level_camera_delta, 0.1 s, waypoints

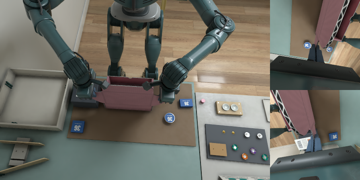R -163 742 332, 10 99 2, -7 3 -100, 2. L 120 737 315, -9 100 1, 5 -1 100, 2. Base. Camera 926, 1 90 43, 100 -2 0

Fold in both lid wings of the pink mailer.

R501500505500513500498 L499500505499487500498 B500500500
